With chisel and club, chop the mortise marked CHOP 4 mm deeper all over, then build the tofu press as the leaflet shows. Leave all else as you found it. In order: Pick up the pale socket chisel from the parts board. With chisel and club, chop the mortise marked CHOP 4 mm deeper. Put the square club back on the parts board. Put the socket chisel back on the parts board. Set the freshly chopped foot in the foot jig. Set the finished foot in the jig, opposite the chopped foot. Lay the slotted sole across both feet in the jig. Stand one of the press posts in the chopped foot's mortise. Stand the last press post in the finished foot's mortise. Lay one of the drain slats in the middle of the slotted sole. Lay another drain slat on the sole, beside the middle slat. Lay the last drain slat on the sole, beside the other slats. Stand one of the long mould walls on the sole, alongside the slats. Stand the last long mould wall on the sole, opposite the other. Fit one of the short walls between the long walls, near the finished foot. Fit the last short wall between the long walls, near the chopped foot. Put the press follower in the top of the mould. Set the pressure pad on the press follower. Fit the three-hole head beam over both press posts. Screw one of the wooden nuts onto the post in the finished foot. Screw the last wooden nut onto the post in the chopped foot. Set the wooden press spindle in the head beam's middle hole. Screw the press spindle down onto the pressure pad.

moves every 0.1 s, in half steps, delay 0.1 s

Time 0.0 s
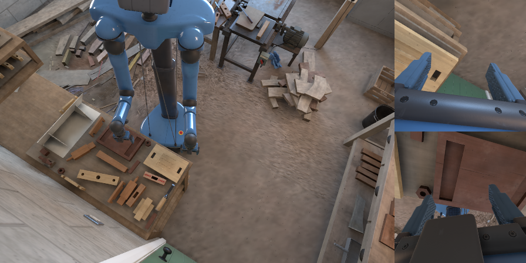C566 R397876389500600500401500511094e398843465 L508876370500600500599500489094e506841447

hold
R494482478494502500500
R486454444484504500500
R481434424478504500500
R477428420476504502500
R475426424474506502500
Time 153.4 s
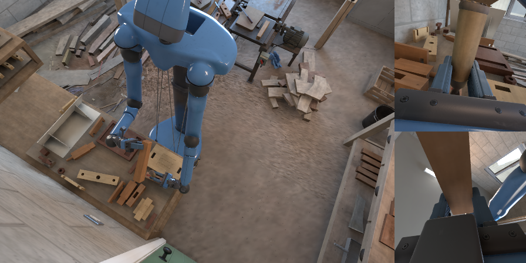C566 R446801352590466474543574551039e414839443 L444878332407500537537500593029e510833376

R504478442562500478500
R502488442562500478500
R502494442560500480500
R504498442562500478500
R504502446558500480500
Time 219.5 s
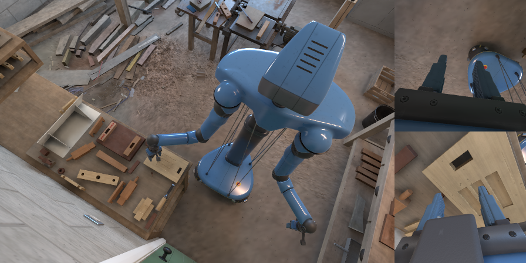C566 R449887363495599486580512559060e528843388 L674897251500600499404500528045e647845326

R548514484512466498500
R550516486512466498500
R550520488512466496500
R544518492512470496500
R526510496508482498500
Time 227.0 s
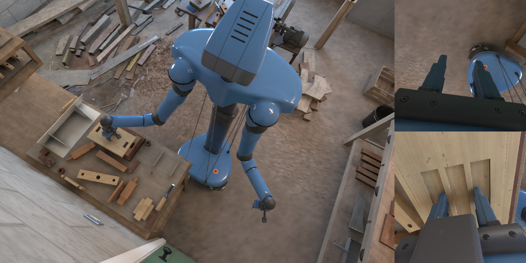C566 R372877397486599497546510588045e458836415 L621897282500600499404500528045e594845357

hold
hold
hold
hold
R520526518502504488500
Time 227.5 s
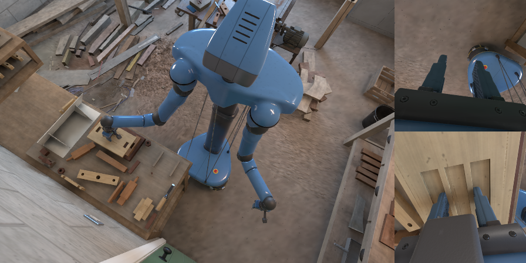C566 R373877396485599497546510588045e458836415 L621897281500600499404500528045e594845357

R538552532504506476500
R536560530504506478500
R524548520502504488500
R512528510502502494500
hold
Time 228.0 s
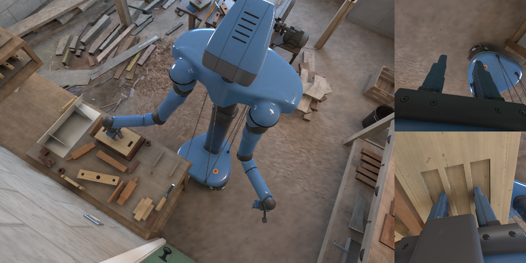C566 R379889402500600500550501587045e458837416 L621897281500600499404500528045e594845357

hold
hold
R504494498
R504494498
R502494498
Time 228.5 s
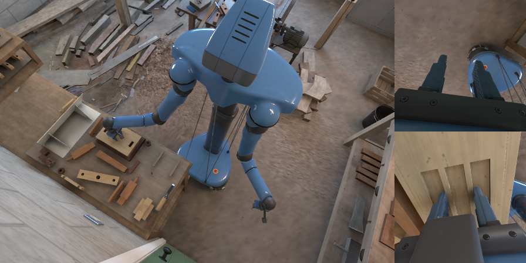C566 R380890402501600500550500586045e458837416 L621897281500600499404500528045e594845357

hold
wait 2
R502498500
R504500500
R504502500
R500500500
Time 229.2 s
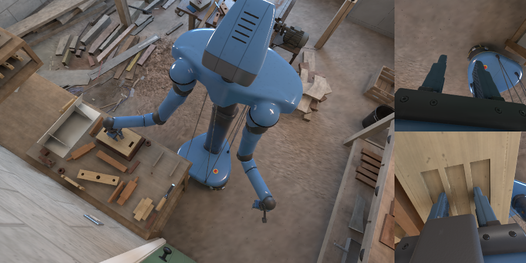C566 R380891402500600500550500586045e458837416 L621897281500600499404500528045e594845357

R500498500
hold
hold
R502500500500500502516
hold
hold
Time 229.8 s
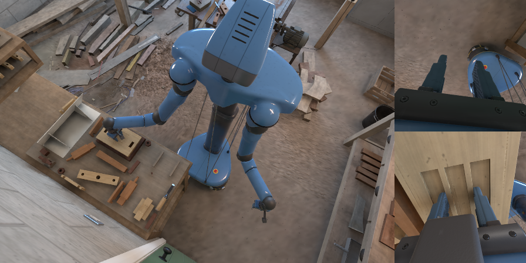C566 R380892402500600500550500586045e459837416 L621897281500600499404500528045e594845357

hold
hold
hold
R500494500
R500486502
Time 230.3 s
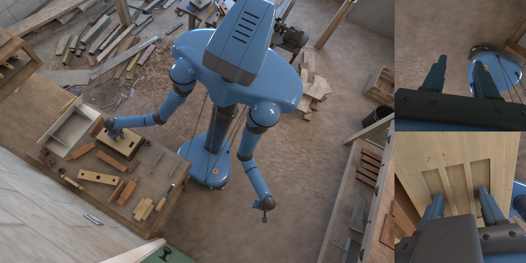C566 R380891402500600500550500586061e459837416 L621897281500600499404500528045e594845357

R500476502
R500470500
R500474500
R500486500
hold
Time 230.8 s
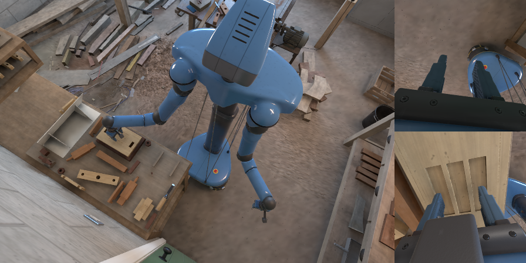C566 R380885402499600500550500586061e458837416 L621897281500600499404500528045e594845357

R500500500
hold
hold
R524498472494514502503
R550496442490528504500
R562494432488532504500
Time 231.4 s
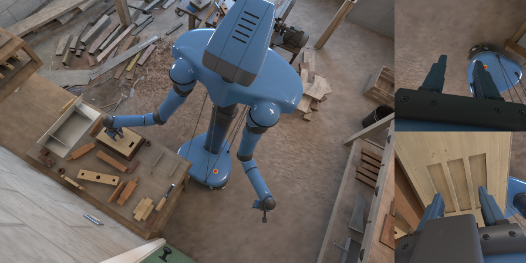C566 R384885398499600497556503582061e464839416 L621897281500600499404500528045e594845357

R566490434488534504500
R568488438488534502500
R568488442486534498500
R568488446484532498500
R570486448484532498500
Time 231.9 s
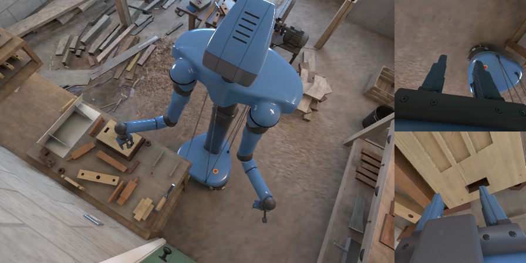C566 R400882382494599488578512562064e476843416 L621897281500600499404500528045e594845357

R568484452484532496500
R566482454484532494500
R562482456484532494500
R554486456482532494500
R542490454480530494500
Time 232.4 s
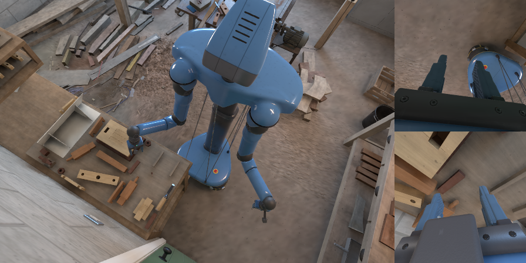C566 R420877368492596475594516530064e492845421 L621897281500600499404500528045e594845357

R532492450480530494500
R518498446480530494500
R506502440478528496500
R494508436478528498500
R482512432478528498500
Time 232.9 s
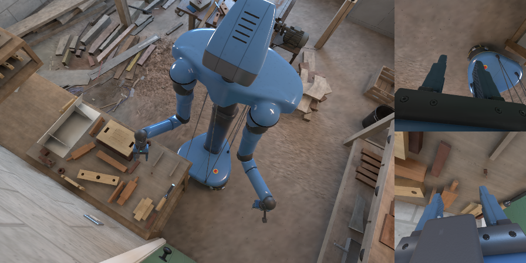C566 R426876354488591461599515503064e495845422 L621897281500600499404500528045e594845357

R470516428476528498500
R463518424474526500500
R457520422474526502500
R453518422474526502500
R455518424474524502500
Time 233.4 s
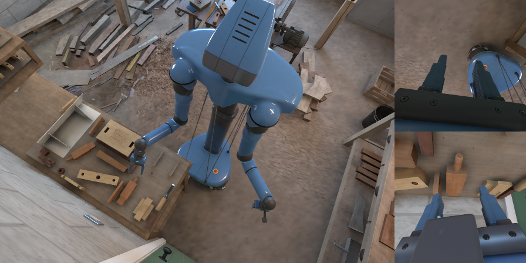C566 R417882332475580445595510471064e489845417 L621897281500600499404500528045e594845357

R455518426472524502500
R457514426472524502500
R462510434474522500500
R478506460482512500500
hold
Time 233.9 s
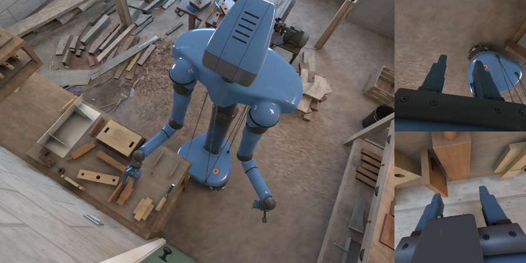C566 R406886313463565434587500451064e483843409 L621897281500600499404500528045e594845357

hold
hold
hold
R498500500
R496502498
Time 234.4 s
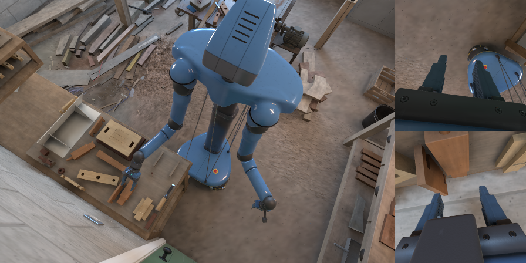C566 R406886312462564433587500450064e483843409 L621897281500600499404500528045e594845357

hold
R498500500
hold
hold
hold
R492524490500502500500
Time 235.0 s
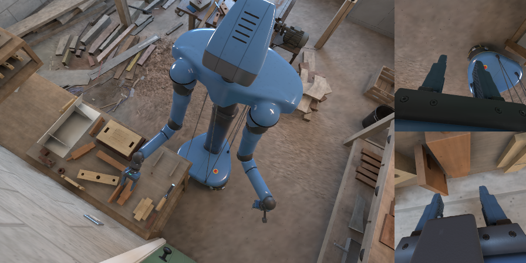C566 R405886312462564433587500450064e483843409 L621897281500600499404500528045e594845357

R486548482
R484558478
R486556480
R492548488
R498538496
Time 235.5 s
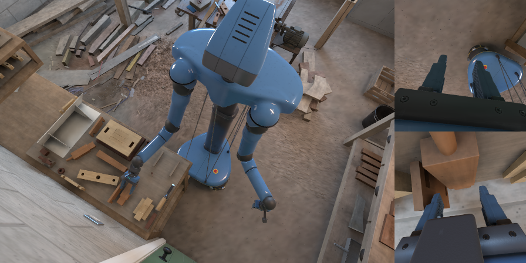C566 R402898308462564433586500450064e478841403 L621897281500600499404500528045e594845357

R500534500
R500532502
R500518502
R500508500
hold
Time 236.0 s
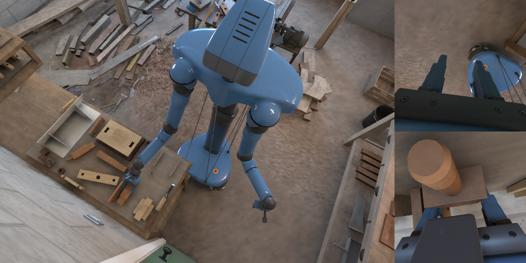C566 R402907307461564434586500450064e475840401 L621897281500600499404500528045e594845357

hold
R500498502500500500460
R500498502500500500460
R500500500500500500460
R500500500500500500460
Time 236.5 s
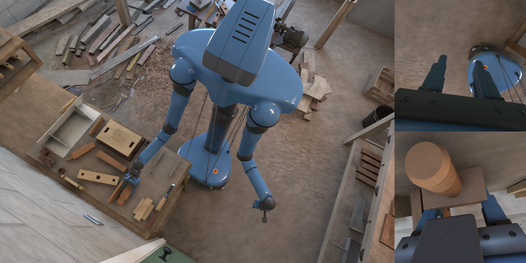C566 R401907307462564434586500450060e475840400 L621897281500600499404500528045e594845357

R500498500500500500490
R500486500500500500490
R500470500500500500490
R500448500
R502432500
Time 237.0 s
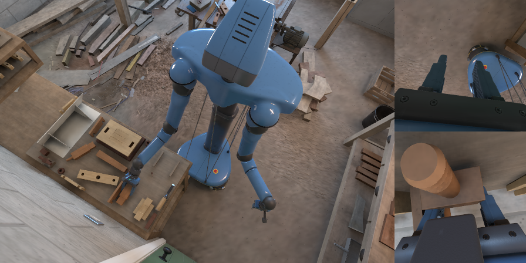C566 R401903307462564434586500450060e477841402 L621897281500600499404500528045e594845357

R502426500
R500432500
R500458500
hold
hold
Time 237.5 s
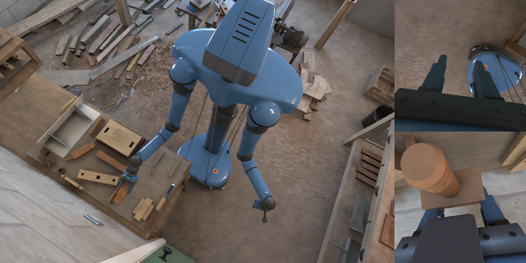C566 R402887307462564434586500450060e479842404 L621897281500600499404500528045e594845357

hold
R500498500
hold
R502496500
hold
hold
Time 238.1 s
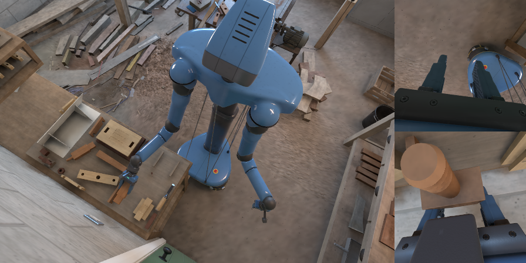C566 R402887307462564434586500450060e479842404 L621897281500600499404500528045e594845357

hold
R484488514510494510500
R466476528518486520500
R458470532520484524500
R458472534522486524500
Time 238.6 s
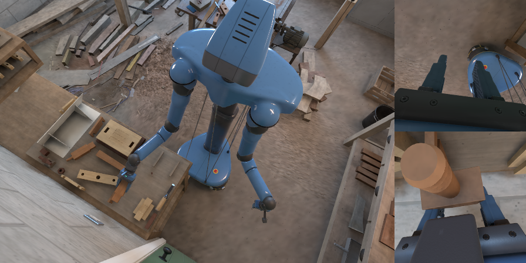C566 R397884311460566437589512456060e478842404 L621897281500600499404500528045e594845357

R460472536524486524500
R460472538524484522500
R460472540524486522500
R462472542524486520500
R464472544524486520500
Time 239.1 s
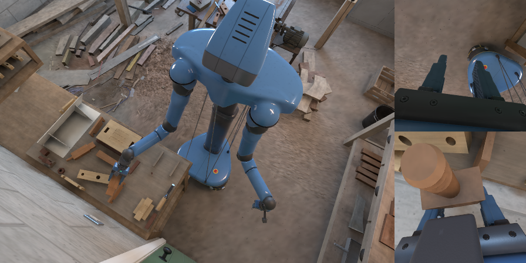C566 R386877321453570446588540475060e475841404 L621897281500600499404500528045e594845357

R464472546526486520500
R464472550526486518500
R464470550528486516500
R464470554528486516500
R466472556528486516500
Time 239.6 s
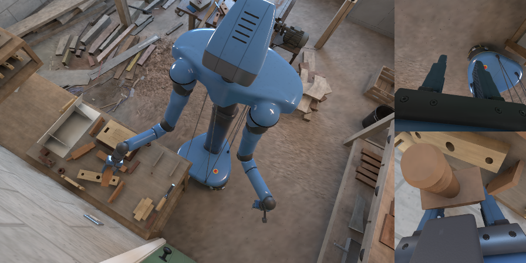C566 R376869334448574457582558500060e471840405 L621897281500600499404500528045e594845357

R470472558530486516500
R472470560530488514500
R472472562530488512500
R472472564530488512500
R474474566532488510500
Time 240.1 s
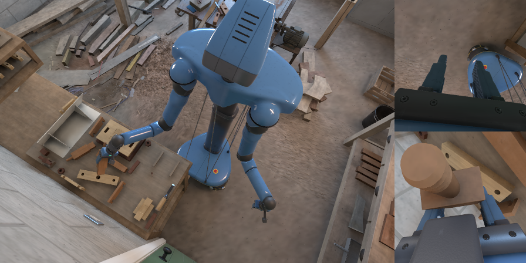C566 R367861353442577473570564530060e467839407 L621897281500600499404500528045e594845357

R476474570532488508500
R480476572532488506500
R481480574532488506500
R481484574534488504500
R483486574534490502500
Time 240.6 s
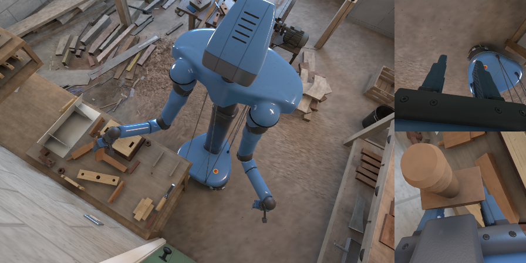C566 R361856370439579488562556554060e465839408 L621897281500600499404500528045e594845357

R485490578534492502500
R487496578534490500500
R489504578534490498500
R491510578534492496500
R493516578534492496500
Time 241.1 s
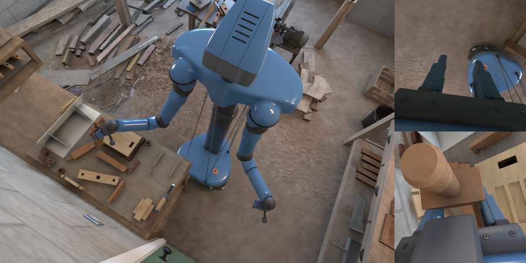C566 R357856394440580510556532577060e463838412 L621897281500600499404500528045e594845357

R493520578534492494500
R497524576534492492500
R500526572532494492500
R500532556526494494500
R500536538518496496500
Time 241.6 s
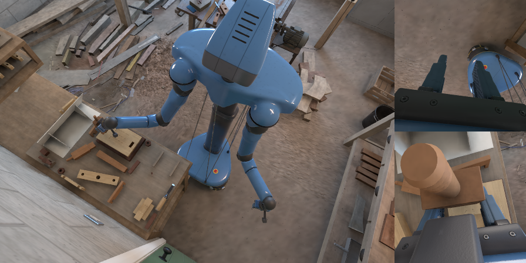C566 R356863412444578528551506586060e463839414 L621897281500600499404500528045e594845357

R502524518
R502506506502500500500
hold
hold
R502500500
R502504500
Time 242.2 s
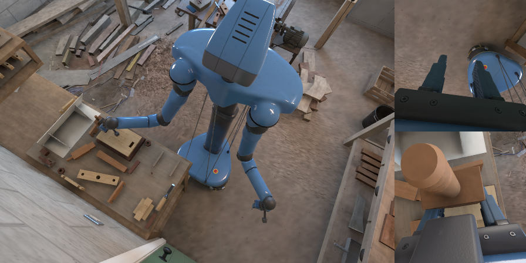C566 R356867416444577532550501586060e465839415 L621897281500600499404500528045e594845357

R502508500
R502510500
R502510500
R500508500
R502506500
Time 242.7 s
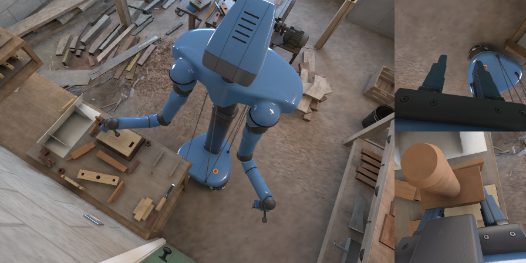C566 R356869416444577532550501586060e465840416 L621897281500600499404500528045e594845357

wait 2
R500498500
R500500500
R500506500
R500516500
R502526500
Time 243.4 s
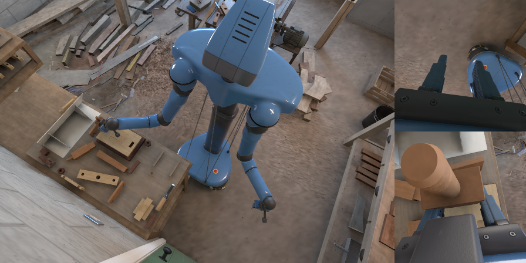C566 R356871416444577532550501586060e465840416 L621897281500600499404500528045e594845357

R502534500
R502538500
R500534500
R500518500
R502504500
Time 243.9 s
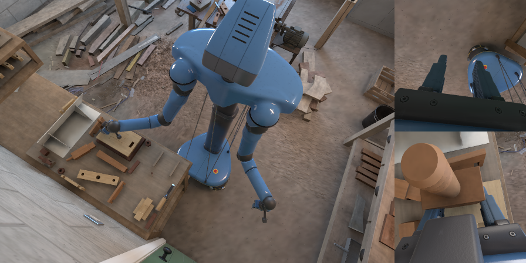C566 R356880416444577532550501586060e466840416 L621897281500600499404500528045e594845357

hold
R502502500500500500500
hold
R500502502500500500512
hold
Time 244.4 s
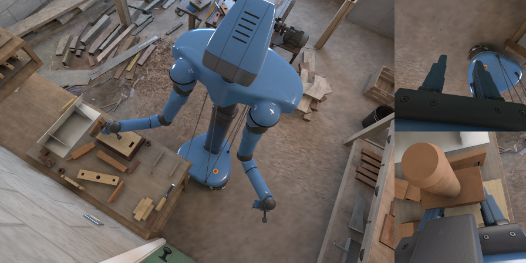C566 R356880416444576532550501586060e467840416 L621897281500600499404500528045e594845357

hold
hold
R500500500
hold
R502496498
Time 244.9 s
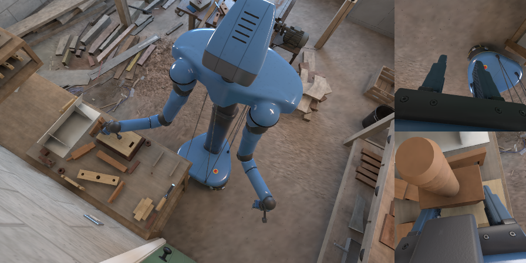C566 R356881416444576532550501586072e467840416 L621897281500600499404500528045e594845357

R510484494
R520470488
R526464486
R528466486
R526466486500500498500
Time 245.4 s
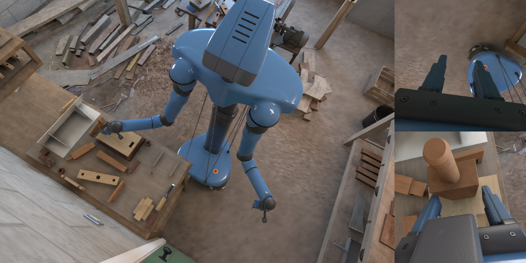C566 R362874413444576532550501586072e471842416 L621897281500600499404500528045e594845357

R522468488502500498500
R512482492
R504494498
R500500500
hold
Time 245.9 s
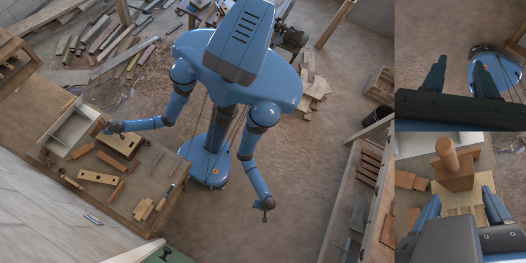C566 R365869411444576532550500587072e472842415 L621897281500600499404500528045e594845357

hold
hold
R498516464498490488510
R496532430498482474500
R497534418498478470500
R501530418496478470500
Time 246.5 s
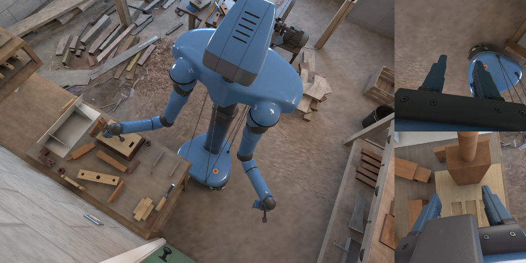C566 R364874401451583527542495591077e465839411 L622897281500600499404500528045e594845357

R507524418496478470500
R513518420496478470500
R519514422496476470500
R521512422496476470500
R523508424496476470500
